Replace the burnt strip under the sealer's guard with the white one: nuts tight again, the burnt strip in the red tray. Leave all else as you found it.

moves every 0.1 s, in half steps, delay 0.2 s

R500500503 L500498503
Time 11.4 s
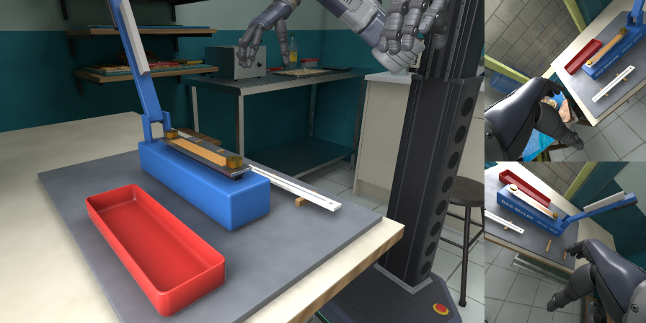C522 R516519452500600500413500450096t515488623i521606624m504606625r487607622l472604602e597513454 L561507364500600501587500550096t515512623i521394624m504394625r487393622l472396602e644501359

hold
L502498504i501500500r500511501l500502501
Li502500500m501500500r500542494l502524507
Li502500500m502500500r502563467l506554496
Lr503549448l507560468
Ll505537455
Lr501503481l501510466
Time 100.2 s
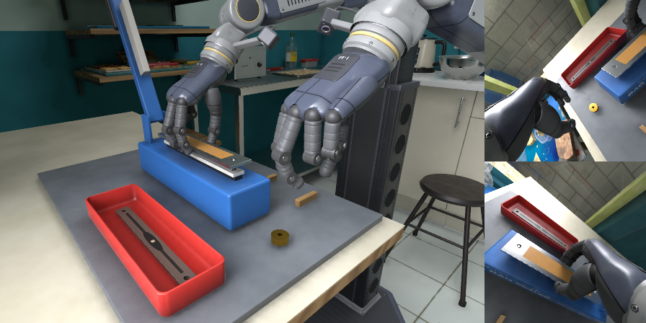C522 R481548379500600500422500437037t515520624i524572625m506573625r490543556l478542551e569481427 L521542336499600500588501547034t514477624i523429626m507429625r490460566l479461559e614521364

R500506503
R500504503
R502502504
Re497494497
hold
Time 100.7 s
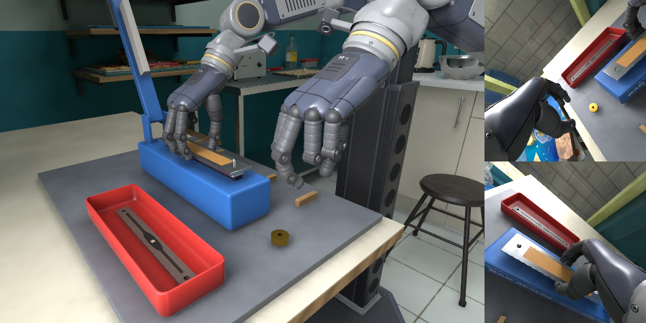C522 R481550379500600500422500437037t515520624i524572625m506573625r490543556l478542551e569482427 L521542336499600500588501547034t514477624i523429626m507429625r490460566l479461559e614521364

hold
Rt502513497i499493499m499494498
Rt501505500i500498500m500498500
R500498503t500499500i500501500m500501500
Rt500498500i500502500m500502500
Rt500497500i500503500m500503500
Rt500496500i500504500m500504500
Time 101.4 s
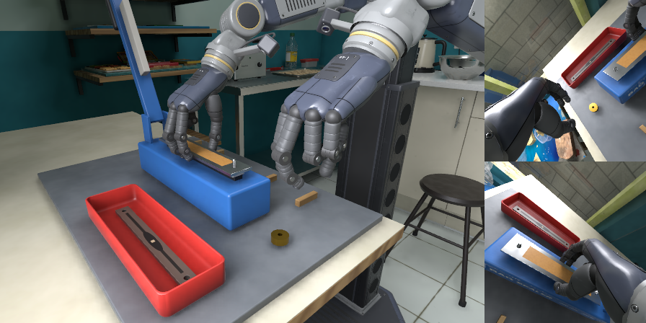C522 R481550379500600500422500437041t515518625i524574626m506574625r490543556l478542551e569481427 L521542336499600500588501547034t514477624i523429626m507429625r490460566l479461559e614521364

Rt500497500i500504500r500498504l500499504
Rr500499503l500499503
R500496503r500498506l501498505
R500484503i499500500r500499504l500500503
R500470506r500500504l500500503 L499500504
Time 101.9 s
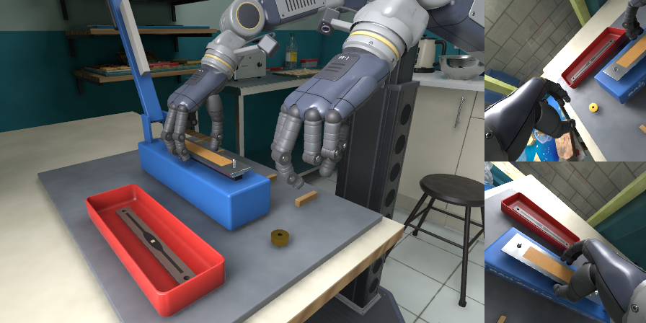C522 R481550379500600500422500437048t515515625i524578626m506578625r490542560l478540554e569481427 L521542336499600500588501547034t514477624i523429626m507429625r490460566l479461559e614521364

R506460517500496500500r500500502l500500502 L492506509500496500500
R512456531500492500500r500500502 L485516513500492500500
R523466557500486500500r500500502l500500501 L482522516500488500500
R532480580500480500500r500500502l500500501e533506529 L481528518500484500500
R535498591500476500500r500499501e531522534 L479534519499480499500
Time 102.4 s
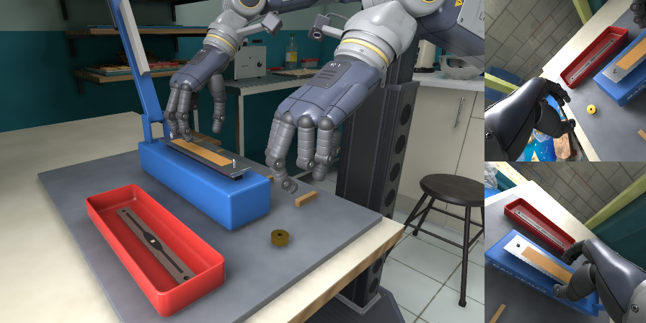C522 R484540386500600500426500433048t515515625i523578626m506578625r490541565l478540558e574478429 L518545337499600500585500552034t514477624i523429626m507429625r490460566l479461559e612523366

R537514589501474499500r500499501e525538537 L479538519499478499500
R531540575501474499500e515556539 L485538513500480500500
R523564560500476500500l501499501e504566539 L490538507500484500500
R514574541500480500500e495562534 L495532506500488500500
R508572521501486499500 L497528506500492500500
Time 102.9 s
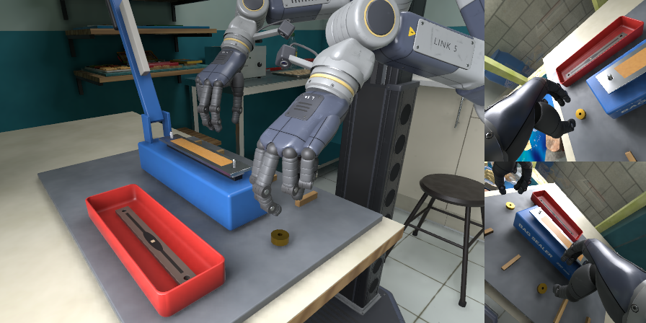C522 R493548406500600500444500417048t515515625i523578626m506578625r490540566l478540559e580490440 L513556341500600500575500567034t514477624i523429626m507429625r490460566l479461559e607528372

R503558508500492497500 L499522504
R502538504 L500516503
R500518503 L501508501
L501502501
hold
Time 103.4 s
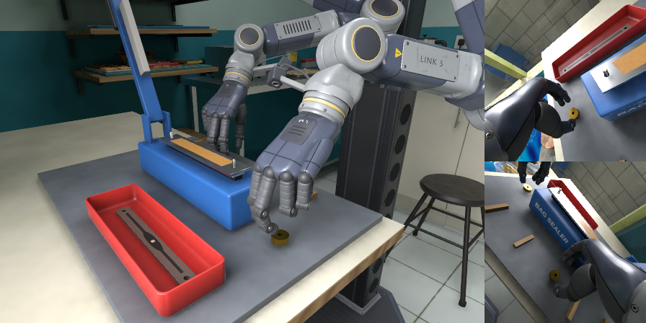C522 R494561409501600500450500413048t515515625i523578626m506578625r490540566l479539560e578499445 L513561341500600500572500569034t514477624i523429626m507429625r490460566l479461559e607529375

hold
R501510501t500505500i500495500m500495500 L499508501
R503520503500500503500 L499518501
R502522504t500505500i500495500m500495500 L500522503
R502520504t500501500i500499500m500499500 L500520503e503502506
R500518503t500505499i500497499m500498499r500500499l500500499 L501518501e503500503
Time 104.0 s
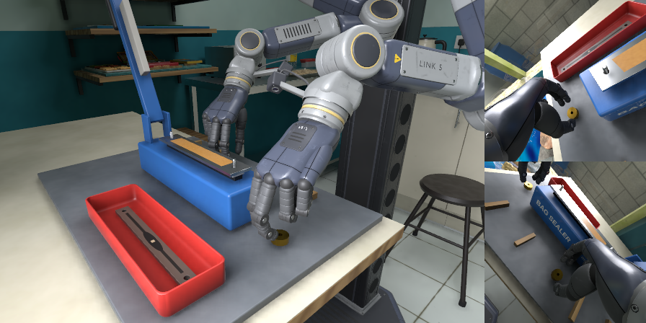C522 R494564409500600500450500413040t515519625i523574626m506574625r490540566l479539560e579500446 L513564341500600500572500569034t514477624i523429626m507429625r490460566l479461559e607530377

R501516501t500503500i500498500m500499500r499500500l500501500 L501516501e502502504
R500510503t500505499i500497499m500497499r500500499l500501500 Le500502503
Rt500499500i500501500m500501500r500500501l500500501
Rt500499500i500501500m500500501r501500500
hold
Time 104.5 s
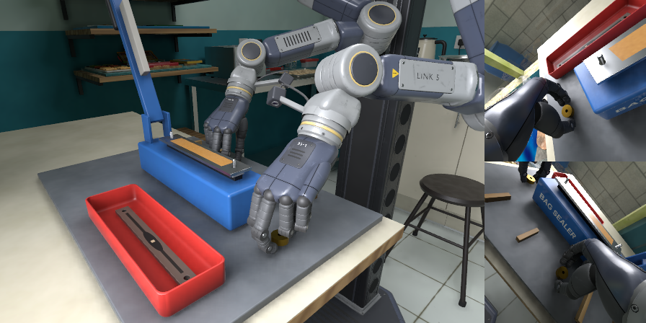C522 R494568409500600500450500413032t515524624i523570625m506571624r490540566l479540559e578502447 L513568341500600500572500569034t514477624i523429626m507429625r490460566l479461559e607530378

Rt500503500i500497500m500497500 Lt501496500i500505500m500504500
Rt500504500i500496500m500494499r499500500 Lt501495500m500505500
Rt500504500i500496500 Li500506500m500505500
Rt500503500i500496500m500495500 Lt500496500i500506500m500505500
Rt500503500i500496500m500496500 Lt500496500i500506500m500505500
Rt500503500i500496500m500496500 Lt500496500i500506500m500505500
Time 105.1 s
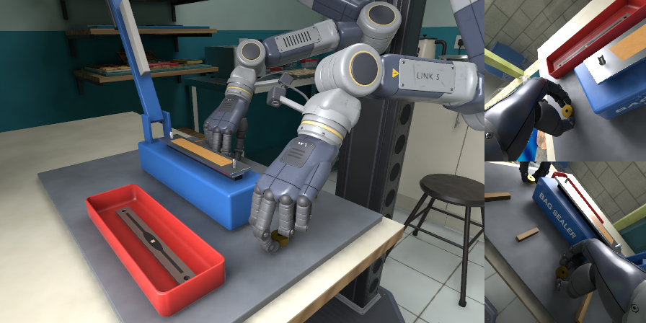C522 R494568409500600500450500413025t515526624i523567625m506566625r490540566l478539560e578502447 L513568341500600500572500569023t515473624i523435626m507434625r490460566l479461559e607530377

Rt500504500i500496500m500496500 Lt500497499i500502499m499501499
Rt500499500i500498500m500501500 Lt501490497i499504498m499503498r500500498l500499498
Rt500505498m500499499r500500499l500500499 Lt501484495i499506497m499506497r500500497l501500497
Rt501511497i499497499m500496498r500500497l501500497 Lt501483495i499508497m500508497r500500497l501500497
R500498503t501516496i499494498m500493498 L500496503r500500497l501500497
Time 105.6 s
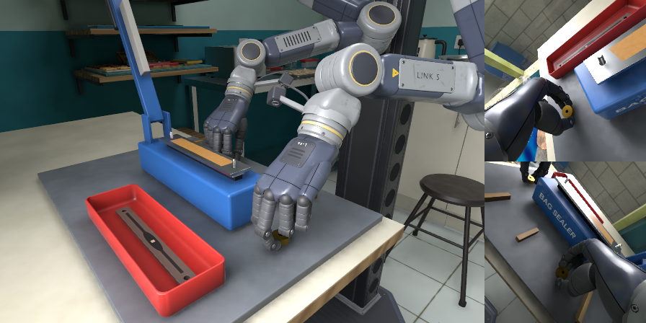C522 R494568409500600500450500413021t515527624i524563625m506563625r490540566l478539560e578502447 L513568341500600500572500569018t515471624i524438625m506436625r490460565l479461558e607530377

R500484503t501514497r500500497l501501497 L500484503r500500497
R500466503i499492497m499493497r500500497l501500497 L500470503r500500497l500500498
R499446501500494500500t501514496l501500498 L500452503r500500497l500500498
R497430500500490500500r500500497l500500498e494484478 L499434504500498500500
R489416498499484499500i499492498l500500498e479488467 L495418509499496499500r500499497l500499498
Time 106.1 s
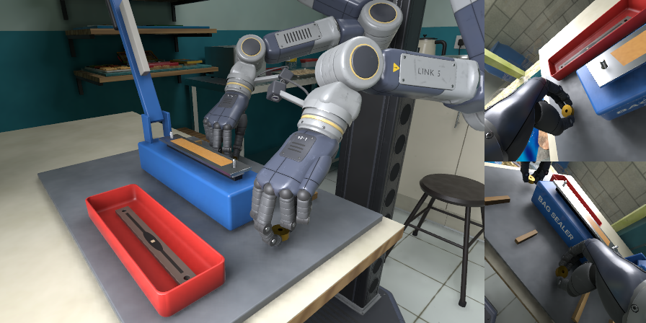C522 R494563409500600500450500413018t515530624i523563625m506562625r490540561l479540555e579500446 L513564341500600500572500569017t515470624i524439625m506437625r490460560l479461554e607529375

R479410494499480499500t501515495r500501497l500500498e460494454 L491412516499496499500
R460418487500476500500t501516495m500493498l500501498e433502440 L481416526500496500500
R441432481500474500500r500501498e409506431 L470426538500494500500r500499499l500499499
R423458474500474500500r500501499l500501499e390504433 L458450551500494500500
R414484471499476499500e385502441 L449476560500496500500
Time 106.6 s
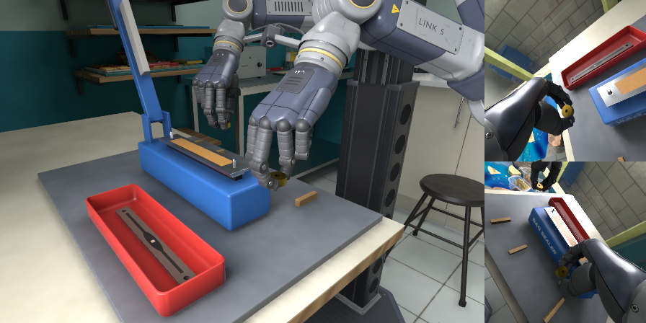C522 R487541406499600500467500406017t515531624i524564625m506562625r490540558l478540552e565499433 L510542345500600500570500572017t515470624i524439625m506437625r490459557l479460552e598523363

R417504474499480499500e394502458 L451500561r499499499l500499499
R427514478500486500500r500501499l500501499e414500474 L458514556500498500500
R456520486499492501500 L474522536
R483522495497496500500 L491524519
R497514500t501515496r499502499
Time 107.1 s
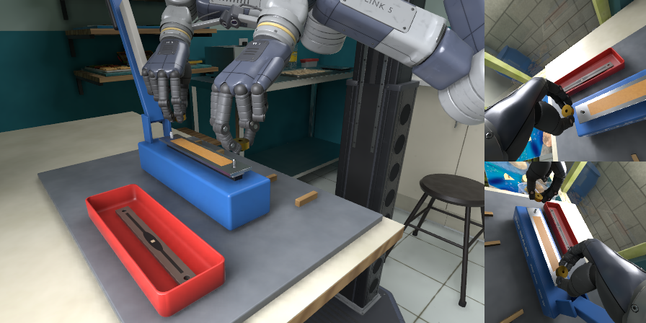C522 R466540399500600501485501401017t515531624i524564625m506562625r490542557l478542551e541499423 L497540359500600500567500574017t515470624i524439625m506437625r490458556l478458551e585521362

R501504501 L503504503
hold
hold
hold
hold
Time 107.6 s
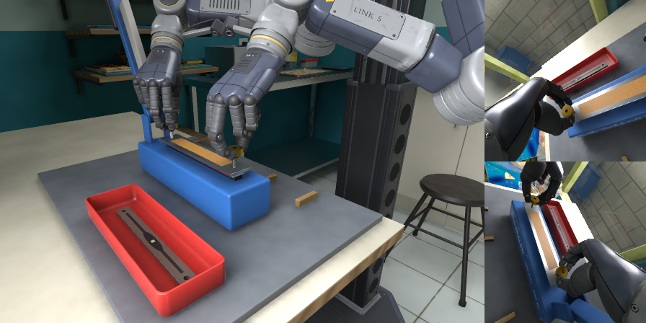C522 R465543398500600500486500401017t515530624i524563625m506562625r490543556l478542551e540500424 L497543360500600500567500574017t515470624i524439625m506437625r490458556l478458551e586522363

R500498503
L500498503
R500500503 L499500501
R500504503 L499504501
R500506503 L501506501
R500506503 L503506503
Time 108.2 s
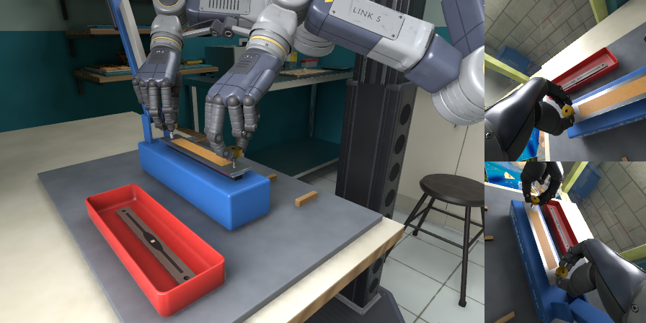C522 R464543399500600500486500401017t515530624i524563625m506562625r490543556l478542551e539500424 L497543360500600500567500574017t515470624i524439625m506437625r490458556l478458551e585522363

R501506501 L503504503
R501506501 L500506503
R501506501 L500506503500498500500
R500506503 L500506503
R500504503 L501504501
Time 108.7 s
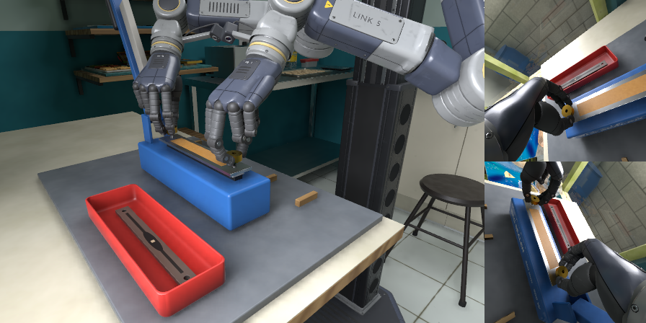C522 R464545398501600500486500401017t515530624i524563625m506562625r489543556l478542551e540501424 L497545360500600500567500574017t515470624i524439625m506437625r490458556l478458551e586523364

R500502503 L501502501
L501500501
hold
hold
R501500501501544501500e542488502 L501500501500544500500e532492483
R501500501501586501500 L501500501500588500500
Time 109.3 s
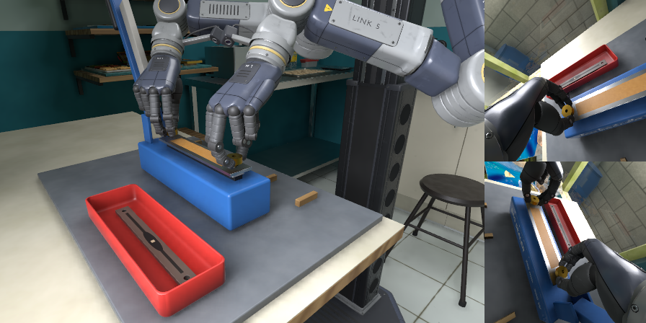C522 R464546399500600500486500401017t515530624i524563625m506561625r489543556l478542551e540502424 L497546360500600500567500575017t515470624i524439625m506437625r490458556l478458551e586523364

R503500503500602500500e595458507 L503500500499602501500
R501502501500604500500 L501500501500604500500
R500502503500594500500 L500500500500592500500
R500500503501578501500 L500500500501578501500
R501500501503570500500 L500500500501572501500
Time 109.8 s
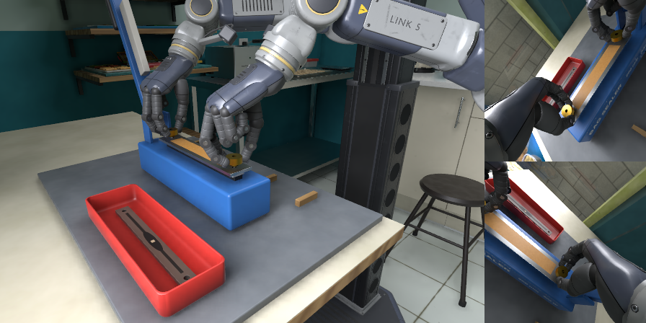C522 R465546399501600500420500440017t515530624i524563625m506561625r489543556l478542551e561490425 L497546360501600499600499505017t516470624i524439625m506437625r490458556l478458551e597515354

R500502500500568500500e510448487 L500500500500570500500
R500502500500568500500 L500498500500568500500
R500500500500568500500 L500498500500568500500
R500500500500572500500e480510492 L499498501500572500500e450464477
R499502501500584500500 L499498501500584500500
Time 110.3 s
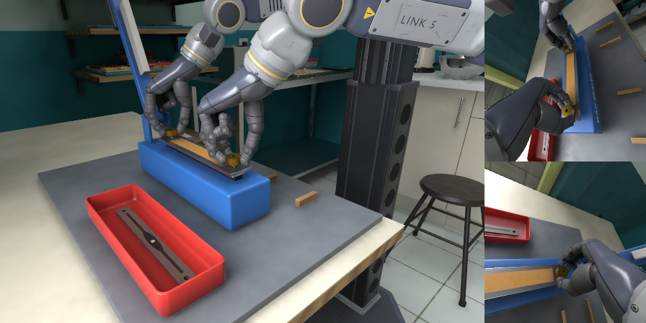C522 R465546399501600500400501502017t514530624i524563625m506561625r489543556l478542551e564481423 L497546360500600500582500443017t517470624i524439625m506437625r490458556l478458551e591507346

R499500501501596499500e440506474 L500498500500596500500
R500500503501604499500 L499500501500604500500
R500500503500610500500e400488463 L499500501501608499500
R500500503500612500500t504516495 L499498501501612499500t498485495i498508498m500508497r500499500
R500500503500610497500e372476473 L500498503500612500500
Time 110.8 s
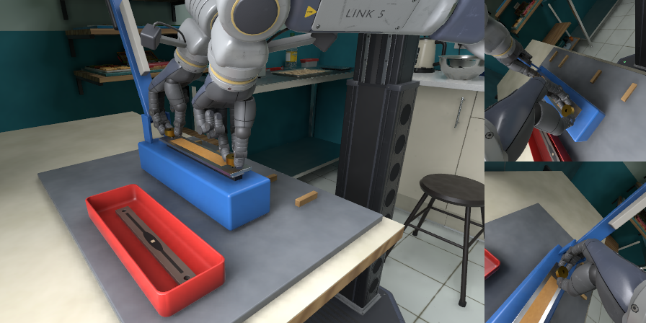C522 R465546398500600500436500577017t513530624i524563625m506562625r489543556l478542551e547481417 L497546360500600500511500401017t517469624i524439625m506437625r490458556l478458551e568494344

R500500503500608497500 L500498503500608500500
R500500503500596497500 L500498503500596500500e422462539
R499498504500558497500 L499496504499558499500
L499496504499520499500
Rt505515495i498491497m500492496
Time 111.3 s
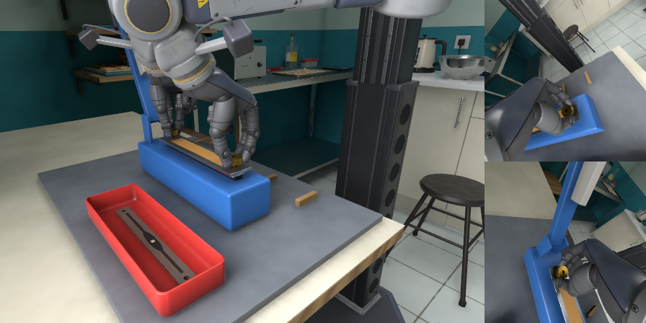C522 R465546398500600501524500597017t514531624i524563625m506562625r489543556l478542551e520476414 L497546360500600501426501433017t516469624i524438625m507436625r490457556l478458550e548484353

hold
R500500506499498499500t503511497i499494498m500494498 L500498503t499490497i499506498m500506497
R500500506499492499500t500503500i500498500m500499500 L500498503500492500500t500497499i500502499m500502499
R499500504499476499500t499499500i500501500m500501500e516500498 L502498504500476500500t500501500i500499500m500499500
R500500503499440499500t499498500i500502500m500503500 L502498504499440501500t500502500i500498500m500498500
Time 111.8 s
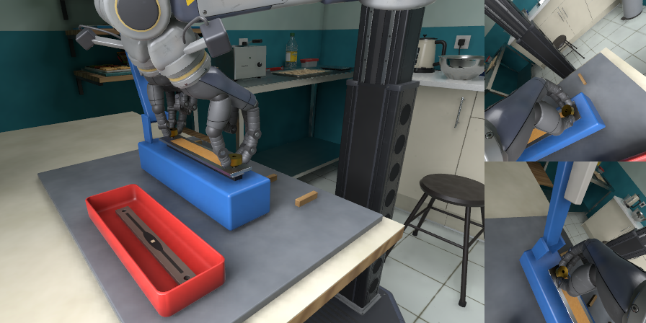C522 R465546398500600500526500597017t515530624i523564625m506562625r489543556l478542551e521477414 L497546360501600501424501435017t516469624i524438625m507436625r490457556l478458550e548484353

R502500504500408500500t499497500i500503500m500504500e596520506 L500498503499406501500t500503500i499497500m500497500e568530463
R503500503500392500500t500496500i500504500m500505500 L503498503500392500500t500504500i499496500m500496500
R504498501500390500500m500505500r500499502l500500503e613524526 L503498503500390500500t500502500m500497500
R503498503499390501500m501503500r500498506l501498505 L503500503500390500500t500501500i500497500r500501501l500501501
R502498504499392501500t501499500r500498504l501498506e590512536 L502498504500392500500t500501500r500501502l501503503e606550493
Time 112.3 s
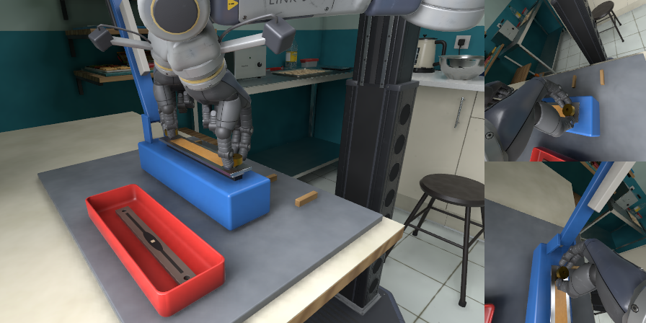C522 R465546398501600500455501589027t514526624i523568625m506568625r490543556l478542551e546481416 L497546360500600500487500401027t516474624i523433626m507431625r490457556l478458550e567494344

R500500506499402501500r500498506l501499503 L500498506500400500500r500502506l500501504
R500500503500410500500r500499505l500500502e547470514 L499498504501410501500r500501504l500500505
R500500503500420500500l500500502 L500500503501420501500l501501505
R500500503499430501500e507450493 L500500503500430500500r500500502l501501504
R499500504499436501500r500500501e498472493 L500500503499438499500t500501501l501501503
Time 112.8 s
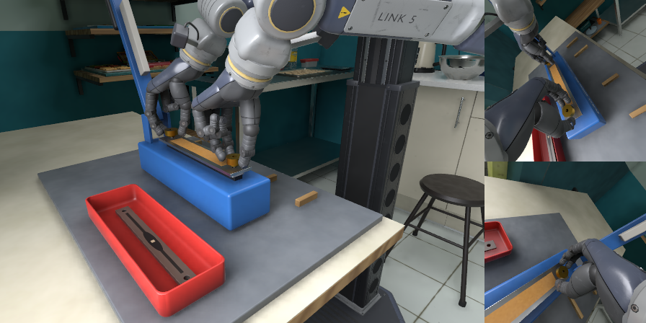C522 R465546398501600500401501517030t515524624i523569625m506569625r490540564l478540557e563477422 L497546360499600500572501431029t515475624i524431626m507431625r490459561l478460556e591506346

R499500507500440500500e496518502 L500500503500438500500r500500502
R499500507501436501500l501499501e496572516 L502500504500434500500r500500502
R499498501499428501500e485610527 L502498504500430500500r500500502
R501498499497422500500e463624534 L500498503500426500500r500500502
R501498499499410499500 L500498503499412499500
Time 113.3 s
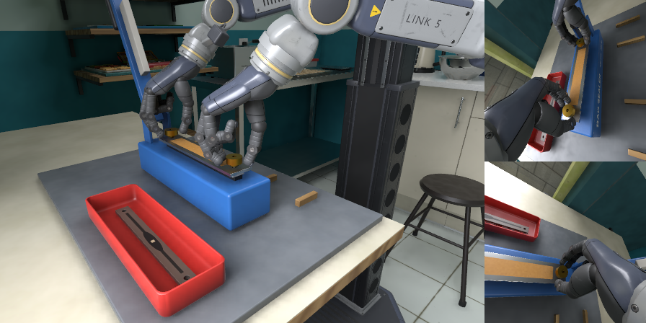C522 R465546399500600501409501458030t515524624i523569625m507569625r490540566l478539559e562487424 L497546360500600500599500486030t515476625i524431626m507431625r490459564l479461559e598513351

R501500501500398500500 L497498503499400499500
R501500501499402499500 L497498503500404500500
R500500503499418499500 L499500501500418500500e446514523
R500500503499450499500 L501500501499448499500
R503500503499480499500
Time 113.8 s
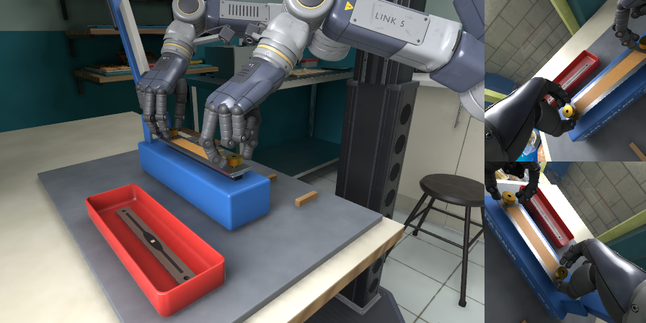C522 R465546398499600500471500404030t515524624i523569625m507569625r490540566l479539559e542505427 L497546360500600501577500564030t515476625i524431626m507431625r490459566l479461560e589521361

hold
hold
hold
hold
L499500501
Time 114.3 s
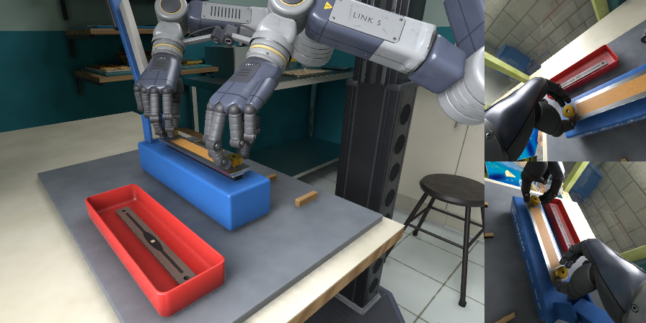C522 R465546398500600500487500401030t515524624i523569625m507569625r490540566l479539559e540505427 L497546360500600500566500575030t515476625i524431626m507431625r490459566l479461560e586521361

R500500500
hold
hold
hold
Rt500505500i500495500m500495500 L500500503t500493500i500505500m500505500
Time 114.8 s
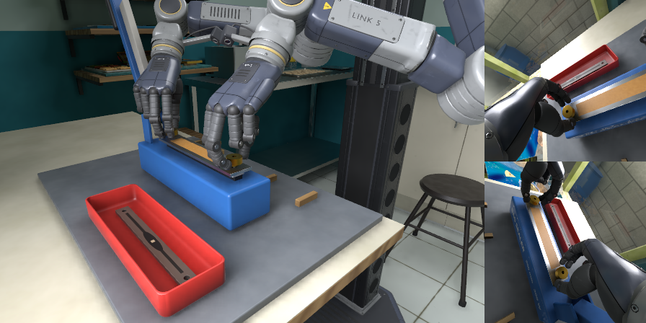C522 R465546398500600500486500401030t515524624i523569625m507569625r490540566l479539559e540505427 L497546360500600500567500575030t515476625i524431626m507431625r490459566l479461560e586521361

hold
Rt500505500i500495500m500495500 Lt500494500i500506500m500505500
Rt500499500i500495500m500495500 Lt500499499i500506500m500505500
Rt500499500i500495500m500495500 Lt500500499i500506500m500505500
Ri500500499m500495500 Lt500495498i500502499m499501499
Rt501508498i500497499m500499499 Lt501487497i499503498m499503498r500500499l500500499
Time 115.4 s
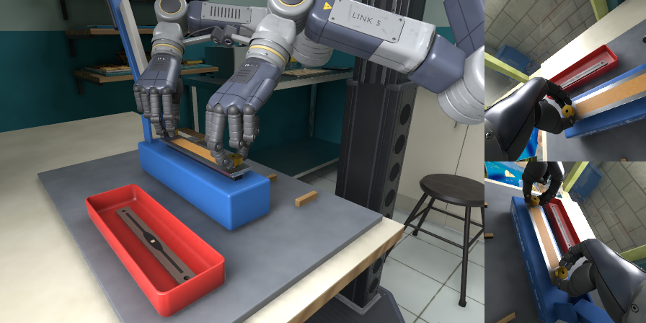C522 R465546398500600500486500401021t515527625i524563626m507563625r490540566l479539559e540505427 L497546360500600500567500575020t515472625i524438626m507436626r490459566l479461560e586521361

Rt501515496i499495498m499497498r500500497l500500498 Lt501480495i499505498m499505497r500500497l501500497
R502500504t501515496l501500497 Lt502479494i499507498m500507497
Rt501512497i499494498m500495498r500500497 Li499508498m500508497r500500497l501499497
R501500501500516500500i499493498r500500497l501501497 L500498500500516500500r500500497l501500497
R501500501500550500500t502512497e548486501 L500498500500548500500l500500498
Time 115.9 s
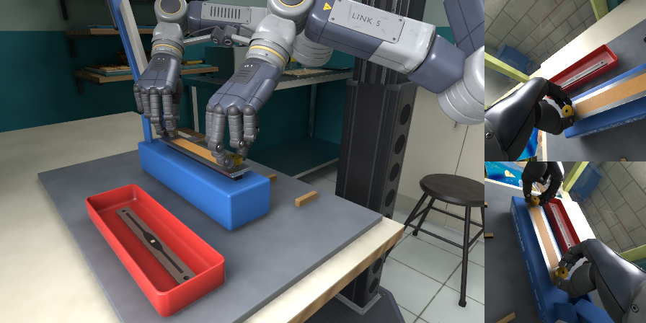C522 R465546398500600500486500401018t515529624i524563625m506562625r490540563l479539557e540505427 L497546360500600500567500575017t515470624i524439625m506437625r490459563l479461557e586521361

R501500501501580499500r500500497l500500498 L501498501500580500500t501481494r500500497l500500498e553482473
R501500501501598499500t502513497i499493498r500501497l500500498 L501500501500600500500
R501500501500600500500t503515496i499492498m499494497l500500498e584448505 L501500501501602501500r500499497l500499498
R503500503501590501500t503517495i498491497m499493497r500501497l500501498 L501498501501590501500
R501500501501580501500l500501498 L500500500501580501500
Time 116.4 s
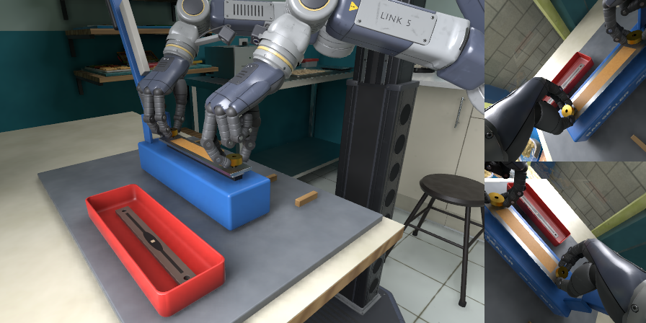C522 R465546398501600500431501428017t514529624i524562625m507562625r490540559l479540553e558497428 L497546360501600500598499521017t516470624i524439625m506437625r490459559l479460553e597515354

R501500501500576500500t504516495r500501498 L500500500500576500500t500482494i498508497r500499499l500499499
R501500501500574500500l500501499e511454486 L500498500500574500500
R501500501501572499500 L500500500500572500500
R500500500501574499500r500502499 L500498500501576501500t499482494r499499499l500499499
R500500500503584500500e467502483 L499498501501584501500
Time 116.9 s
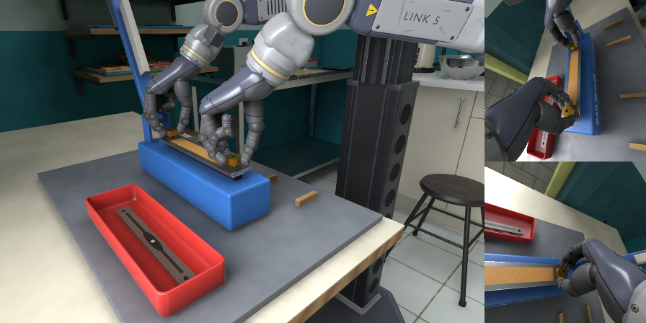C522 R465546398501600499400501494017t514530624i524563625m506562625r490542556l478541551e564485425 L497546360501600500587499450017t517470624i524438625m506437625r490458557l478459552e593506345

R501500501501592501500 L499500501500592500500
R501500501500600500500e430490464 L499500501500602500500e401448492
R500500500501608499500 L500498503500608500500t498483495
R499500501500612497500e387476460 L500498503500610500500
R500498503499610499500 L499498504501610499500
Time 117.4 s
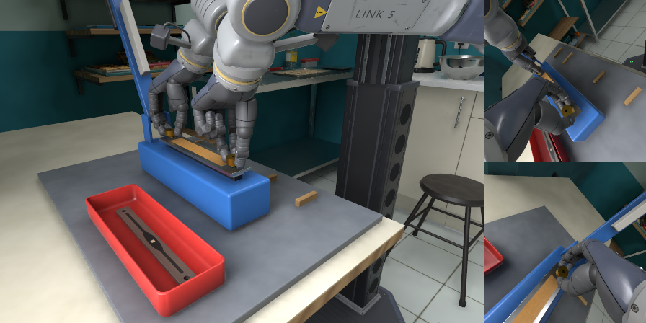C522 R465546398500600499429500570017t514531624i524563625m506562625r490543556l478542551e550484418 L497546360500600500520500402017t517469624i524438625m506437625r490457556l478458551e571494343

R500498503501600499500e385470479 L499498504500602497500
R500498503501584499500 L499498504499586499500
R500498503500550497500 L500498503500552500500
R500498503499518499500 L502498504
R500498503499504499500 L502498504t497484495i499510497
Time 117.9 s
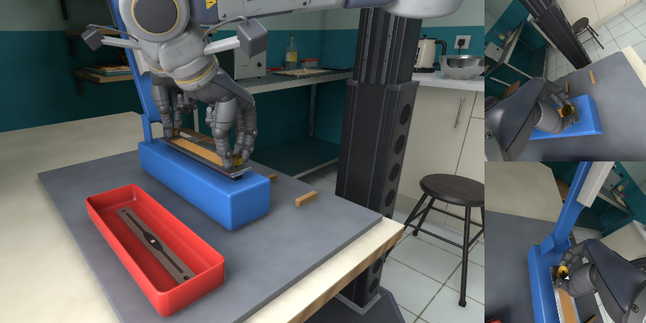C522 R465546398499600500510500600017t514530624i524563625m506562625r490543556l478542551e525478414 L497546360500600500436501423017t516469624i524438625m506437625r490457556l478458551e550485351

hold
Rt503511497i499492498m500494498 Lt498487496i499507498m500507497
R500498503500492500500t501504499i500497499m500498499 L500498506499494499500t500496499i499502499m500502499
R500498503500480500500t500499500i500501500m500501500 L500498506500480500500t501501500i499499500m500499500
R500500503500446500500t500498500i500502500m500502500e554512504 L502500504500444500500t501502500i499497500m500498500e539512476
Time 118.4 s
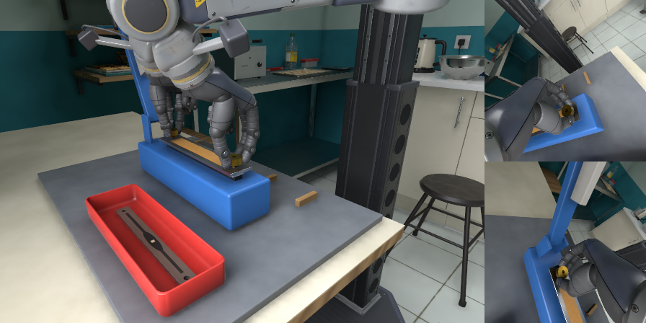C522 R465546398500600500513500599017t515530624i524563625m506562625r490543556l478542551e525478414 L497546360501600501434501425017t515469624i524438625m506436625r490457556l478458551e550485351

R500500503500410500500t500497500i500503500m500503500 L500500503500410500500t501503500i500496500m500497500
R503498503499394501500t500496500i500504500m500504500e611526522 L503498503499394501500t500504500i500496500m500496500
R503498503499392501500 L504498501499392501500t500504500i500496500r500500503l501502503
R503498503500392500500t500499500m500503500r500498502l500499502e593520535 L503498503500392500500r500501504l500501503e604548486
R502498504501394501500t500499500r500499504l500499503 L500498503500394500500r500502507l501502506
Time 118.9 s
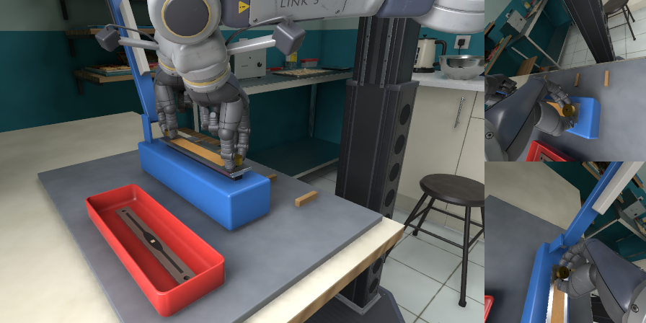C522 R465546398500600499446501584026t514526624i524568625m506567625r490543556l478542551e549483418 L497546360500600500498500400027t516474625i524433626m506432625r490457556l478458551e570494343

R500500506501404501500r500499503e557498527 L499498504500404500500l500501504
R499502504500416500500r500499506l501499505 L499498504501414501500t499500500r500499503l500500503
R500500503500422500500r500500504 L500500503500422500500r500500502l500500502e560528512
R499500504499426501500r499500504l500500503e510496504 L500500503500426500500r500500502l501501502
R499500504499428501500l500500502e499544516 L502500504500428500500r500501502l501501502
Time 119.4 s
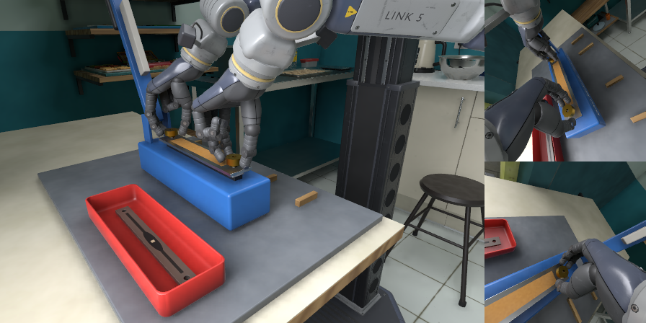C522 R465546398501600500400501510029t514525624i524569625m506569625r490541562l478540556e564482424 L497546360500600500578500437030t515476625i524430626m506431625r490458563l478460557e593505344

R499500504501426501500r500500502e484588529 L502498504500426500500
R501498501500418500500e467592526 L500498506500420500500
R501498501499412499500r500499501 L499498504500414500500
R500500500499406499500r500499501l501499501 L499500501499406499500
R500500500499398499500e409546494 L500500500499400499500
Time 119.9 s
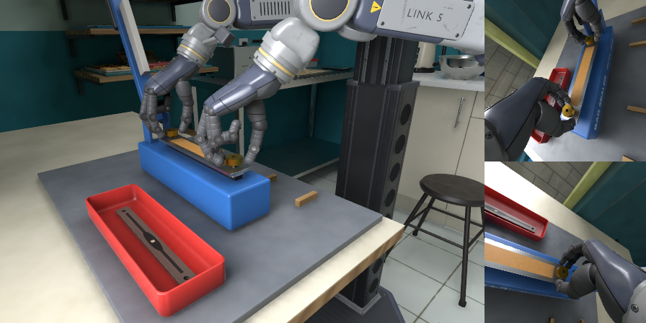C522 R465546399500600501419501442029t514524624i524569625m506569625r490541565l478540559e559499429 L497546361500600500600500504030t515476625i524430626m506431625r490459566l479461560e598512351

R501500501499408499500 L500500500499410499500
R500500503499430499500 L500500500499428499500
R502500504499458499500 L501500501499458499500
R503500503499484499500 L503500503499484499500
hold
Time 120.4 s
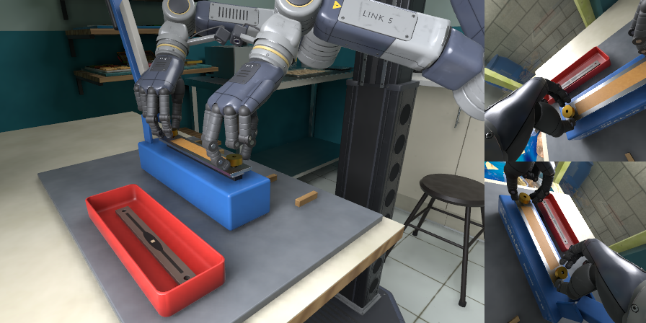C522 R464546398500600500483500402029t514524624i524569625m506569625r490540566l479539560e540507429 L497546360500600500569500572030t515476625i524430626m506431625r490459566l479461560e587520359

hold
hold
hold
Rt501504500i500495500m501495500 Lt500494500i500506500m500505500
hold
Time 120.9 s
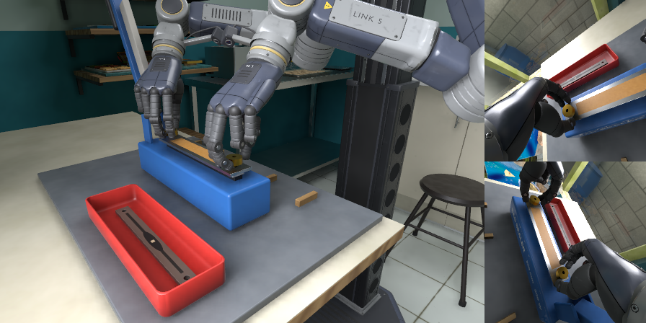C522 R465546398500600500486500401029t514524624i524569625m506569625r490540566l479539560e539508429 L497546360500600500567500575030t515476625i524430626m506431625r490459566l479461560e587520359

Ri500494500m500495500 Lt500494500i500506500m500505500
Rt500501500i500494500m500495500 Lt500500499i500506500m500505500
Rt500498500i500496500m500495500 Li500506500m500501500
Rt500501500i499498499m500499499 Lt501493499i500503499m500503499
Rt501509498i499496498m500498498r500500499l500500499 Lt501485497i499504498m500505498r500500498l500499498
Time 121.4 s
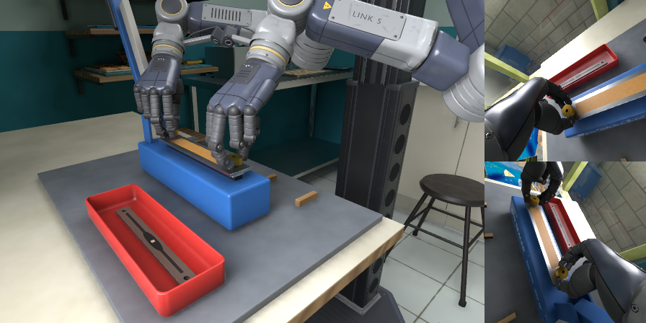C522 R465546398500600500486500401020t515527624i524563626m506562626r490540566l479539560e539507429 L497546360500600500567500575021t515472625i524438626m506436626r490459566l479461560e587519359

Rt502516496i499493497m499495497r500500497l500500497 Lt501483496i499504498m500505498r500500497l501500497
R502498504500512500500t502518495i499491497m499493497l501500497 L501498501499514501500t501486496i499505498l501499497
R501498501500546500500t502516495r500500497e544486500 L500498500500546500500i499506498m499506497r500500497l501499497
R501498501500578500500i498490497m500493497r500500497l501501497 L501498501500576500500t501486496i499506498r500500497
R503498503500596500500e589462504 L501498501501598501500t501484495i499507498m500507497l500500498e554464460
